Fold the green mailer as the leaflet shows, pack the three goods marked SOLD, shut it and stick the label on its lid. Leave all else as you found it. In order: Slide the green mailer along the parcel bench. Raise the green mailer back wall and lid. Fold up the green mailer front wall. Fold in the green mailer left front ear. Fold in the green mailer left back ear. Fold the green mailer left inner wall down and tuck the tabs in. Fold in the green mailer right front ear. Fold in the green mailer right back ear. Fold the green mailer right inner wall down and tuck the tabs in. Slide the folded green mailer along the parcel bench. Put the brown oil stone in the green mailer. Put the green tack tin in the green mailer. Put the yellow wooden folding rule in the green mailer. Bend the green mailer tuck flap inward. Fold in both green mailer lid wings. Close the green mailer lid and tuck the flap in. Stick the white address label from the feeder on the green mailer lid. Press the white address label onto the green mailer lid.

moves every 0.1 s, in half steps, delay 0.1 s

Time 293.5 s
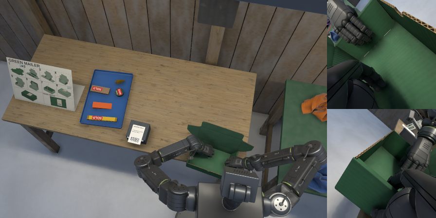C564 R587939368494600497406496534022t513530603i517564605m504566604r489564602l477564591e665843350 L549942390493599514403490520039t512486605i517434605m504435605r489434602l477433592e465887348

R505496494511500512500t502516494 L504520492
R502494493512500509500t502517493i500489498m500496499r500495499l500499500 L504518492
R502492493510500507500t502519492i500489498m500496499r500495499
R502492493t502521491i499489498m500496499l500498500 L503518490
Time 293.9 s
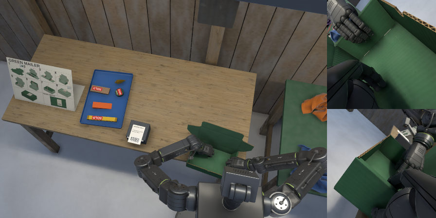C564 R587938368488599503407487534020t513531603i518563605m504564605r490563602l477564591e670848344 L549942390493599513403490520039t512486605i518434605m504435605r489434602l477433592e465887348

Rt503522490i499489497
R502498496501500502500t503523489i499488497m500496499r500496500l500498500
Rt503524488i500487497
Rt503526487m500496499r500496499
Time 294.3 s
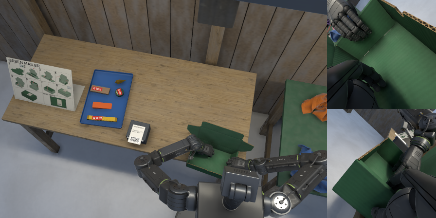C564 R587936368486599506407485534017t513531603i517561605m504562604r489561602l477562591e672849342 L549942390493599514403490520039t512486605i518434605m504435605r489434602l477433592e465887348

Rt504527486i500487497m500496499r500495499 Li500498501
Rt504528485i500486496m500495499l500499500
R501500494501500504500t504529484i500485496
R501496494502500506500t504530484i500484496m500495499r501494499
R501494494502500506500t504531483i499484496m500495499l500499500
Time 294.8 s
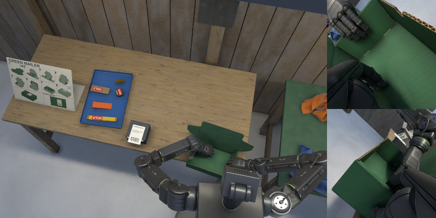C564 R587936368485599506407484534016t513531604i518560605m504561604r489560602l477560591e673849341 L549942390493599514403490520039t512486605i518434605m504435605r489434602l477433592e465887348

R501492494t504532482m500494498 Li500499501
R501492494l500499500
Rr500494498
Ri500484495 L503518490
